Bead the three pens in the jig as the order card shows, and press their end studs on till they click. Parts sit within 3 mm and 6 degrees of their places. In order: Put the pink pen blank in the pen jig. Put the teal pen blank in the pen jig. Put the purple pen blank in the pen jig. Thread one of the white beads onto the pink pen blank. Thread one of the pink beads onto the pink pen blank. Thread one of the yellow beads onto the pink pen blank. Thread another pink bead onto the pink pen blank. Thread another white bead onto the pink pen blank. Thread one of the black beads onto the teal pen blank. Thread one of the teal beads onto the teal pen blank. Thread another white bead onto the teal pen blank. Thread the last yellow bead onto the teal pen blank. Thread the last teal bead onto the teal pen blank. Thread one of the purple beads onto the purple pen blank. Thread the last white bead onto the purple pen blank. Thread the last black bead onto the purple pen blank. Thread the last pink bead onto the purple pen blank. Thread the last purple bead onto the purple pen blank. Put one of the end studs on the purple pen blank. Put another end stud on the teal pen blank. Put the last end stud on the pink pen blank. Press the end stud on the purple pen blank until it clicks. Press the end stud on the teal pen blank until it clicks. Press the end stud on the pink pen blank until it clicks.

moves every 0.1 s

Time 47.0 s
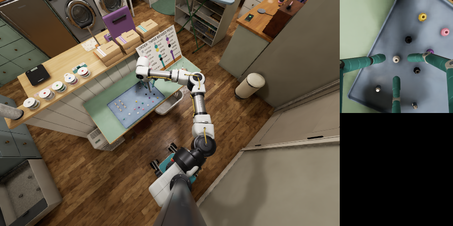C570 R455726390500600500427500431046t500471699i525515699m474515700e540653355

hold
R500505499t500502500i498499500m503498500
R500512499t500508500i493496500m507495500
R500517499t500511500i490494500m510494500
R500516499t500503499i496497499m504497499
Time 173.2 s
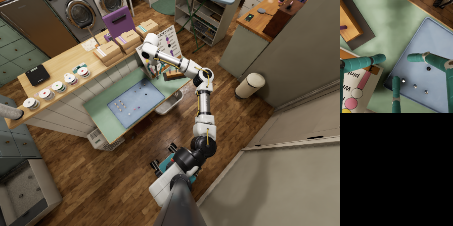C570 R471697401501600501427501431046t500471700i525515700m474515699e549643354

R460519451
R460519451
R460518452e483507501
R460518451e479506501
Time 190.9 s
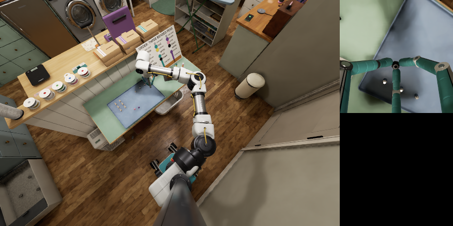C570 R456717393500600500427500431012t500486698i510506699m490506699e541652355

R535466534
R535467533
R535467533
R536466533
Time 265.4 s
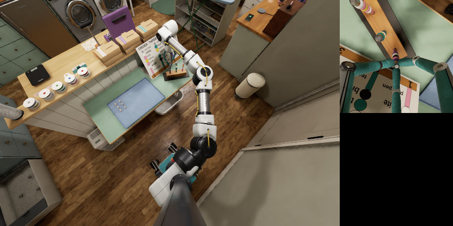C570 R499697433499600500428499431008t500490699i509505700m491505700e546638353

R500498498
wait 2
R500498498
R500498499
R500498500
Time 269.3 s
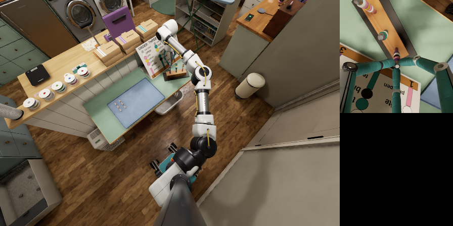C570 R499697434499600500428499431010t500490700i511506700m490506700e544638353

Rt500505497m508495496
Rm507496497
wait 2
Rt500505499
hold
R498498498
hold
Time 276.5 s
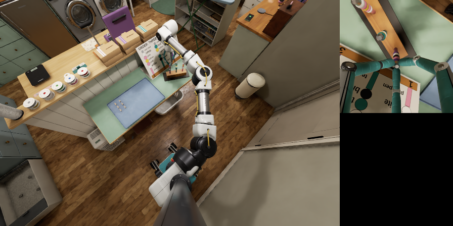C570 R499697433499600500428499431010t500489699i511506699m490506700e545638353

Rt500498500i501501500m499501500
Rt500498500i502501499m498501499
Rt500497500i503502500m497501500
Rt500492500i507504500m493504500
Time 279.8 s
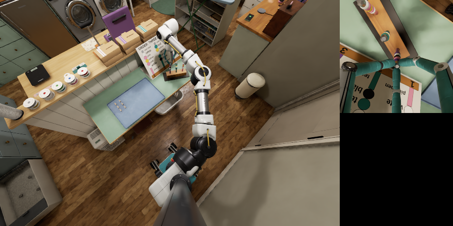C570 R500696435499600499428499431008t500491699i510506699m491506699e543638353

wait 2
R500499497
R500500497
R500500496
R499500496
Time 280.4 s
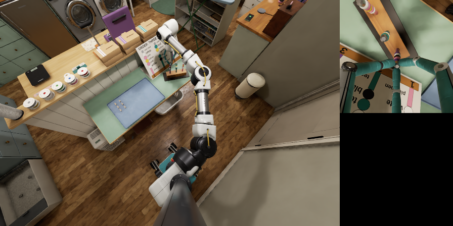C570 R500697435499600500428499431008t500491699i510506699m491506699e544638353

R499499495
R499499495
R499498495
hold
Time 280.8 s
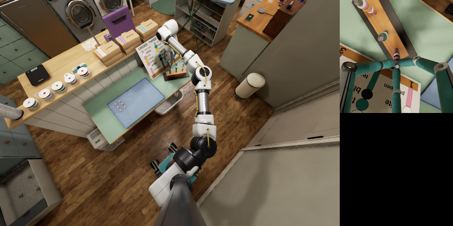C570 R499697434499600500428499431008t500491699i510506699m491506699e545638353

hold
hold
Rt500504499i494496498m506497498
Rt500501499i498499499m502499499
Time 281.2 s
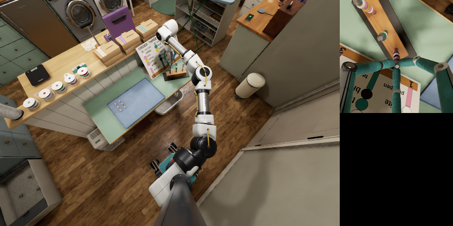C570 R499697434499600500428499431009t500490699i510506699m491506699e545638353

Rt500499500i501500500m499500500
Rt500499500i501501500m499501500
Rt500498500i502501500m498501500
Rt500498500i502501500m498501500
Rt500494500i505503500m495503500
Rt500492500i506503500m494503500
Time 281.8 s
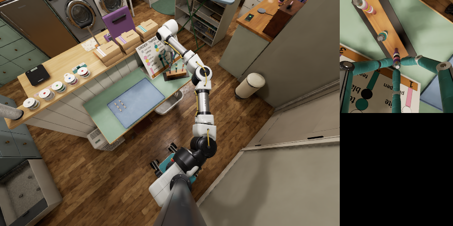C570 R499697434499600500428499431019t500485699i514509700m486508700e545638353

hold
Ri502501500
Rt500499500
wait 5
R499499496t500505500i495497500m504497500
R498499496
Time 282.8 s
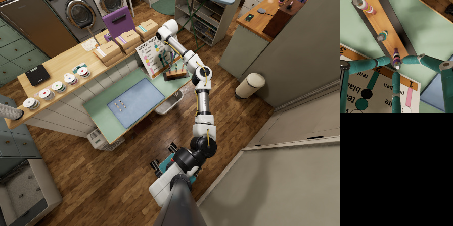C570 R499697434499600500428499431026t500481699i517510700m483510700e545638353

Rt500505500m504497500
Rt500505500i495497500m505498500
Rt500505500i495497500m505498500
R500498497t500505500m505498500
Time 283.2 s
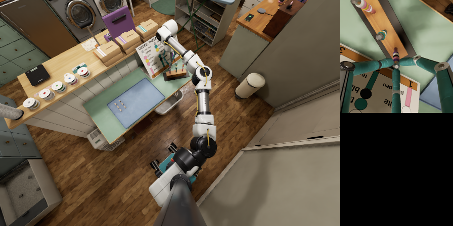C570 R498697433499600500428499431011t500488699i510506700m489506700e545638353

Rt500505500i499499500m505497500
Rt500503499i495497498m505497498
Rt500505497i491495496m507495496
Rt500503498i492495497m506496497
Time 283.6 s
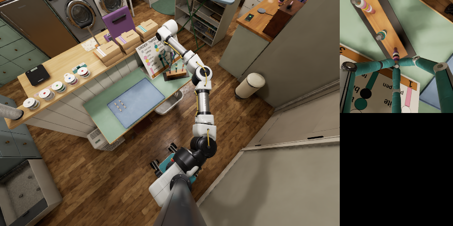C570 R498697433499600500428499431009t500490699i510505700m491506700e545638353

Ri494497498m505497498
Rm505498498
hold
hold
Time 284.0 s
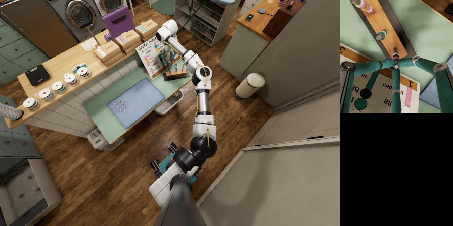C570 R498697433499600500428499431009t500489699i509505700m490505699e545638353

R501498498
R501498499
R502498499
R502499499t500504499i494497498m506497498
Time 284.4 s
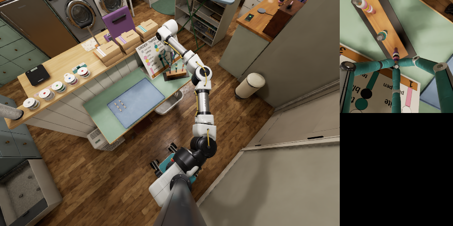C570 R499697434499600500428499431009t500489699i509505700m490506699e545638353

hold
hold
hold
R501498498i493496498
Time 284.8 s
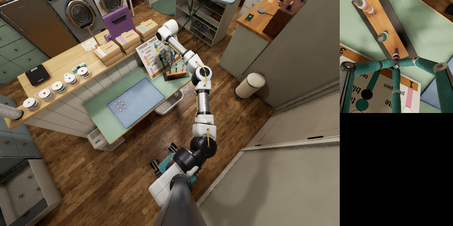C570 R499697434499600500428499431009t500489699i509505700m490506699e545638353

Ri493496497
Rt500505498
Rm507497497
hold
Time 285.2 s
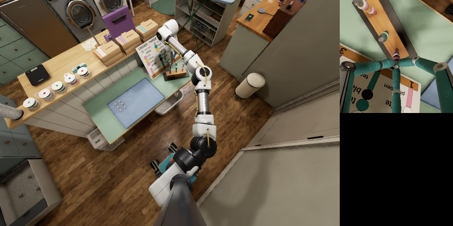C570 R499697434499600500428499431008t500490699i509505699m490506699e545638353

hold
hold
Rt500502500i496498499m503498499
Rt500499500i500500501m500500501
Ri501500500m499500500
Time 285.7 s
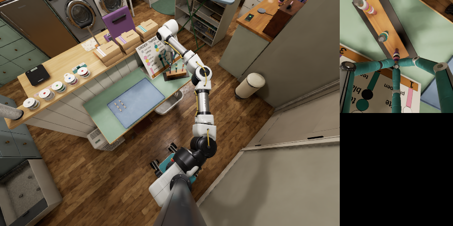C570 R499697434499600500428499431009t500489699i509505700m490506699e545638353

Rt500499500i501501500m499501500
Rt500498500i502501499m498501499
R500498498t500497500i502502500m498502500
Rt500493500i507504500m494503500
Rt500494500
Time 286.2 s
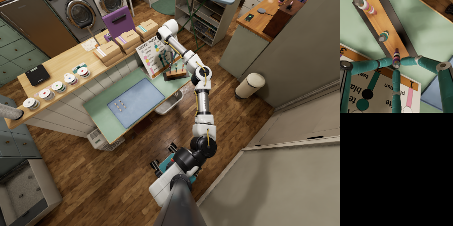C570 R499697434499600500428499431021t500483699i515509700m485509699e544638353

Rt500495500m496502500
Rm498501500
hold
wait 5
R500490497t500497500i503501500m497502500
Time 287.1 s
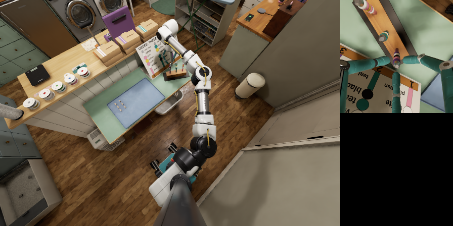C570 R499696434499600500428499431028t500480699i518510700m482510699e544638353

R501482497e489491499
R505476498i502501500m498501500
R512476499
R524484501
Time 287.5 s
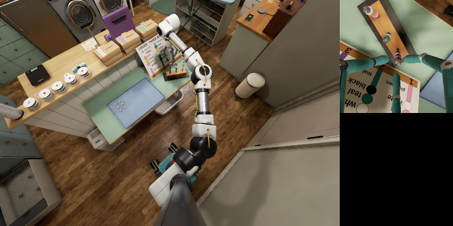C570 R502689435499600500428499431034t500477699i520511700m480512699e543635353

R533493503
R533499503
R526500502
R513500499
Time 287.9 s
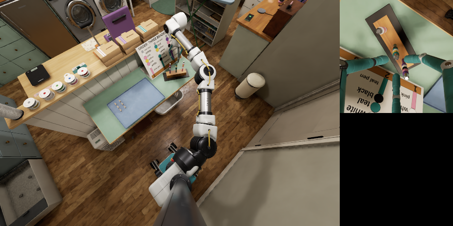C570 R512689437499600500428499431034t500477699i520511700m480512699e548635353

hold
R501499497
hold
hold
R499505497t500502500i497499500m502499500
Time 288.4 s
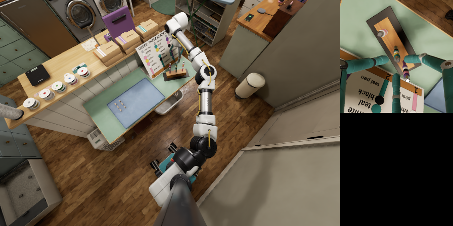C570 R513689437499600500428499431034t500477699i520511700m480512699e549635353

R499511496t500504500i495497500m504498500
R499516496t500504500m504498500
R500516496t500504500i496498500m504498500
R500512497t500500501i499500500m501500500
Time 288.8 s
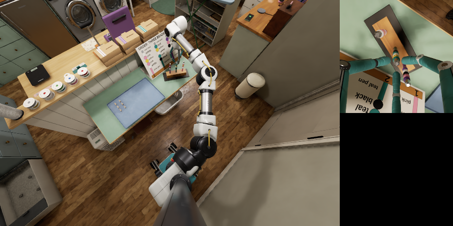C570 R513693436500600500428499431025t500481699i516509700m483510699e552638353

R499508497t500504499i493496498m506497498
Rt500502500i499499500m502499500
R500501497t500503499i497498499m503498499
Rt500505499i495497498m505497499
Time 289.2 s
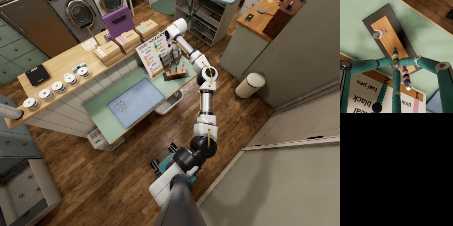C570 R513697436499600500428499431017t500484699i512507699m487508699e553639353

Rt500500501i502501501m499500501
Rt500499501i503502501
hold
hold
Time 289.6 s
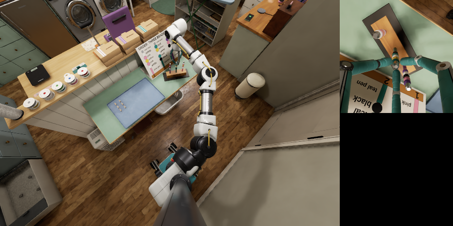C570 R513697436499600500428499431017t500485700i513507699m487508700e553639353

Rt500503500i498499500m502499500
Rt500505500i496498500m505497500
Rt500505500
Rt500505500i496498500m505497500
Rt500501500i499500500m501499500
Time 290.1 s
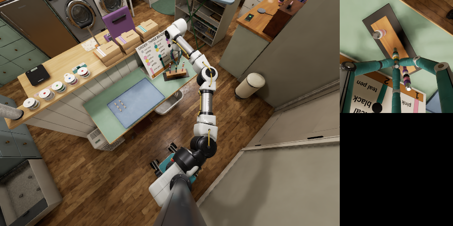C570 R513697436499600500428499431010t500489700i510506700m490506700e553639353

Rt500505498i494496497m507496497
Rt500506497i492495496m508495496
Ri493496497
Rt500505498m507496497
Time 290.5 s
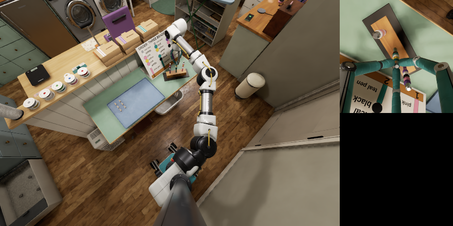C570 R513697436499600500428499431008t500490699i510506699m491505700e553639353

hold
hold
R501498498
R502498500
R502498500
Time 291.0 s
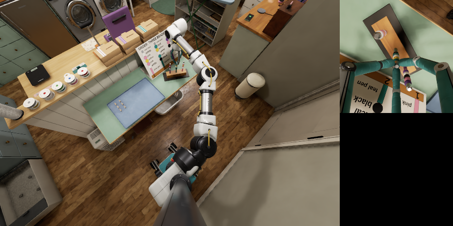C570 R513697437499600500428499431008t500490699i510506699m491505699e552639353

R501498500
R501498499
hold
hold
hold
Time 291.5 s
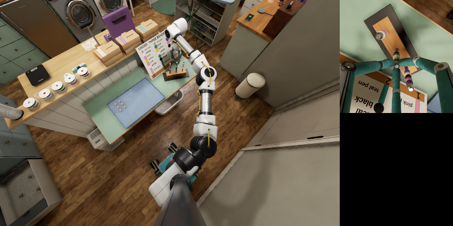C570 R514697437499600500428499431008t500490699i510506699m491505699e551639353

Rt500502499i497498499m504498499
Rt500501500i500500501m500500501
Rt500499500i501501500m499501500
Rt500498500i501501500m499501500
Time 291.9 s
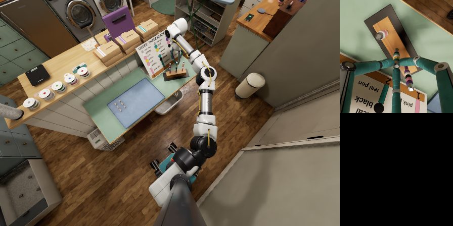C570 R514697438499600500428499431011t500489699i511507700m490506700e551639353

Rt500497500i502501499m498501499
R500498498t500497500i502501500m498501500
Rt500493500i506503500m493504500
hold
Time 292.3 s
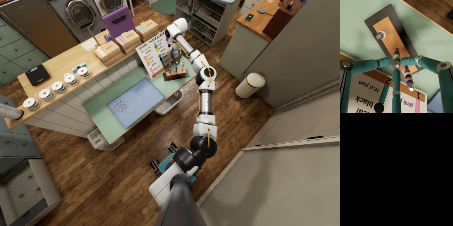C570 R514697438499600500428499431021t500483699i515509699m485509700e551639353

hold
Rt500498500
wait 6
R500490497t500497500i503502500m497501500e492495499
R501482497e489491499
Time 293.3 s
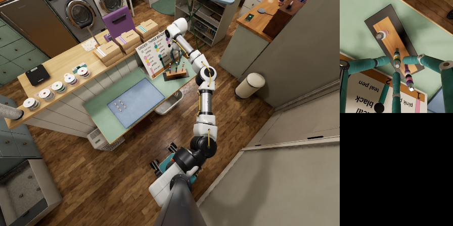C570 R514696438499600500428499431029t500479699i518510699m482510700e551638353

R507475498
R514476499
R527485503
R535494504
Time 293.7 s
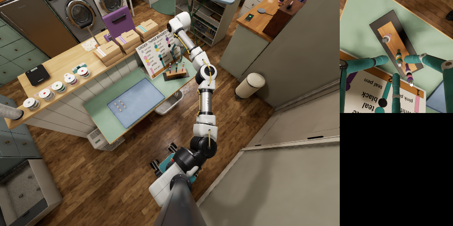C570 R519688439499600500428499431034t500477699i520512699m480511700e550634353

R534500504
R526500502
R515500500
hold
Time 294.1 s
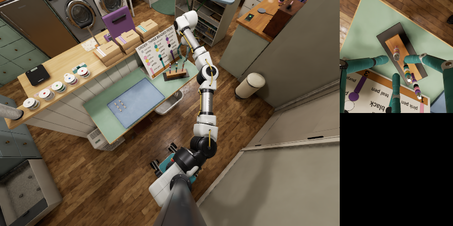C570 R528689441499600499428499431034t500476699i520512699m480511700e551635352

hold
R500498496
hold
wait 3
R499499495
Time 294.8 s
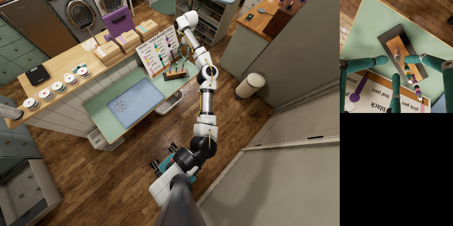C570 R529689441499600500428499431034t500476699i520512699m480511700e552635352

hold
hold
hold
R500505496t500502500i498499500m504498499
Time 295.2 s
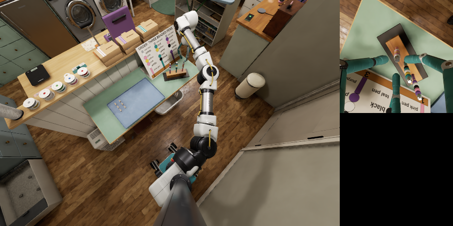C570 R529689441499600500428499431034t500476699i520512699m480511700e552635352

R500512495t500504500i496497500m505497499
R500516495t500504500
R500516496t500504500i496498500m504498500
R500512496t500501500i499500500m500501500
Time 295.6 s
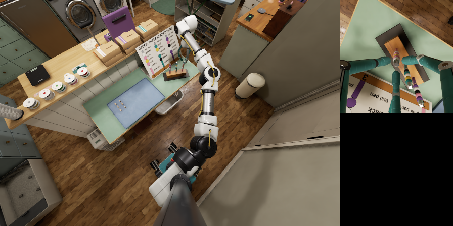C570 R529694440499600500428499431024t500481699i516509699m485508699e556638352

R500509497t500504499i494497498m505497499
R500504497t500502500i498499500m501500500
Ri497498499m503498499
Rt500504499i495497499m505497499
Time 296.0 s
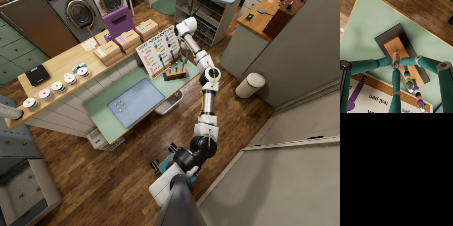C570 R529697440499600500428499431017t500484699i512507699m488507698e557639352

Rt500501500i499499500m501500500
Rt500504499i495497499m505497499
Rt500498501i504502501m496502501
Rt500500501i500500501m500500501
Ri499500500
Rt500505498i493496498m506496498
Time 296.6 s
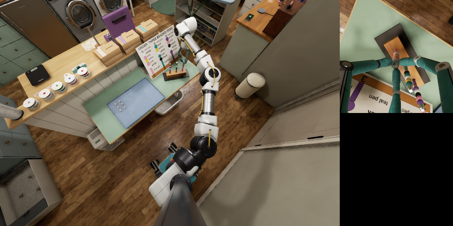C570 R529697440499600500428499431013t500486700i511506699m489506699e557639352

Rt500502500i499500500m501500500
Ri502501501m499501500
Rt500502499i497498499m504498499
Rt500505498i494496498m506496498
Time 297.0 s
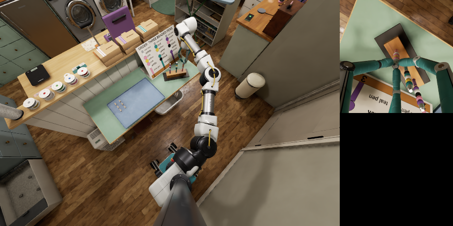C570 R529697440499600500428499431011t500487699i510506699m490506699e557639352

Rm507496498
hold
hold
R499498496
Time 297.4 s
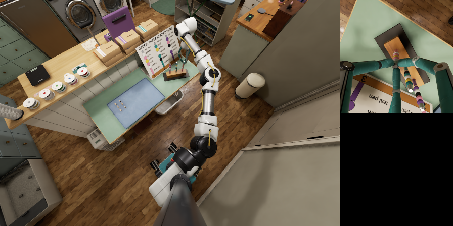C570 R529697440499600500428499431009t500488699i509505699m491506699e557639352

R497498495m505496498
R496498495
R496498495e495499500
Re494497500
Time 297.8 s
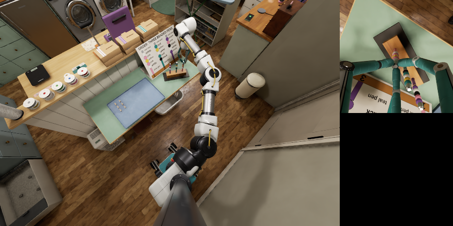C570 R528697440499600500428499431009t500488699i509505699m491505699e557639352

hold
R500498497
R501499498
R501499499
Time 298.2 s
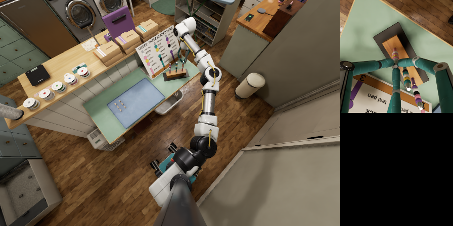C570 R527697440499600500428499431009t500488699i509505699m491505699e557638352

hold
R501498498
R501498498
hold
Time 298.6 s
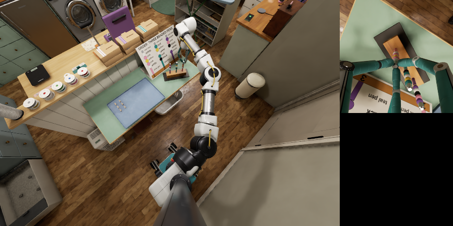C570 R528697440499600500428499431009t500488699i509505699m491505699e556638352

hold
hold
Rt500502500i498498499m503498499
Rt500499500i500500501m500500501
Ri501501500m499501500
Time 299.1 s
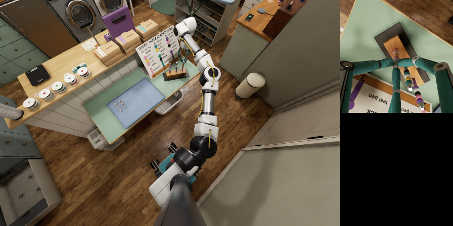C570 R528697440499600500428499431009t500487699i509505699m491505699e556638352

Rt500498500i501501500m499501500
Rt500498500i502501499m498501499
Rt500497500i503501500m497501500
Rt500495500i506504500m494503500
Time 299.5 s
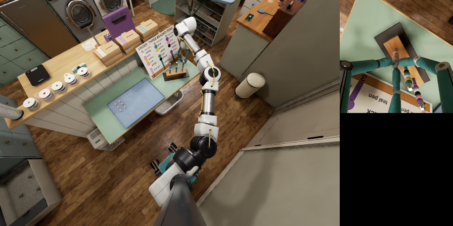C570 R528697440499600500428499431015t500485699i511506699m489507699e556638352

Ri506504500m494503500
Ri505503500m496503500
Rt500499501i502501501
hold
Rt500499500
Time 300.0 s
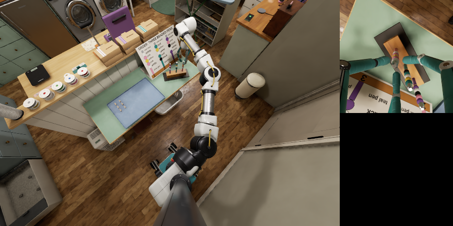C570 R528697440499600500428499431027t500480700i517510700m483510699e556638352

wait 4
R501498498t500504501i497498500m503498501
R502498499t500503499i494497498m504497499
Rt500501500i498499500m501499500
R501499498t500502499i497499499m502499499
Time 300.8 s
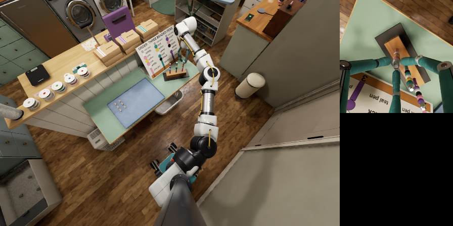C570 R528697441499600500428499431020t500483699i513508699m486508699e555638352

Rt500506499i494497498m506497498
Rt500499500i499500500m500500501
Rt500502499i496497499m504498499
Rt500498501i504502501m497502501
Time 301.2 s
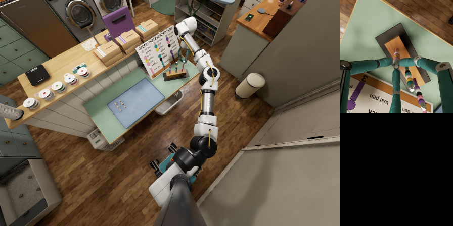C570 R528697441499600500428499431016t500484699i511507698m488507699e555638352

Ri504502501m498501501
hold
Rt500503501i497499501m503498501
Rt500504500i497498500
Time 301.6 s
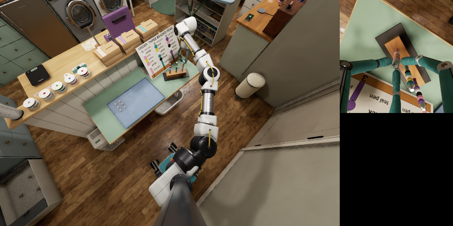C570 R528697441499600500428499431018t500484699i514508699m487508700e555638352

Rt500505500i496498500m505497500
Rt500506500i496497500m505497500
Rm505497500
Rt500502499i498499499m503498498
